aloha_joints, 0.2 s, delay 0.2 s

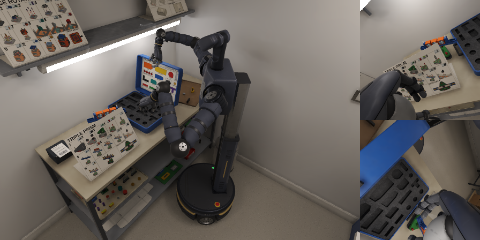R joints 107 79 -85 108 -70 88 64, 480 -373 420, 70 -6 -72, -54 62 -57, 39, tips 15 20 125, 24 74 125, 6 74 125, -10 40 66, -21 39 59. L joints 59 53 -31 133 70 -101 41, 439 200 388, -1 0 -100, -94 34 1, 21, tips 15 -29 125, 24 -65 125, 7 -65 125, -10 -41 66, -21 -39 60. Torso joints 840. Base. Camera 265 1227 1192, -1 -77 -64, -100 -1 2
[1.023, 0.918, -0.539, 2.318, 1.214, -1.764, 0.715, 0.22, 0.015, -0.029, 0.125, 0.024, -0.065, 0.125, 0.007, -0.065, 0.125, -0.010, -0.041, 0.066, -0.021, -0.039, 0.060, 1.873, 1.378, -1.480, 1.878, -1.227, 1.539, 1.116, 0.41, 0.015, 0.020, 0.125, 0.024, 0.074, 0.125, 0.006, 0.074, 0.125, -0.010, 0.040, 0.066, -0.021, 0.039, 0.059, 0.840, 0.000, 0.000, 0.000]

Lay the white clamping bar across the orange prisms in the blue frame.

[1.016, 0.927, -0.532, 2.320, 1.218, -1.759, 0.711, 0.22, 0.015, -0.028, 0.125, 0.024, -0.066, 0.126, 0.007, -0.065, 0.125, -0.010, -0.041, 0.066, -0.022, -0.039, 0.059, 1.872, 1.372, -1.481, 1.880, -1.230, 1.537, 1.123, 0.41, 0.015, 0.020, 0.125, 0.024, 0.075, 0.126, 0.006, 0.075, 0.125, -0.010, 0.040, 0.066, -0.021, 0.039, 0.059, 0.840, 0.000, 0.000, -0.085]
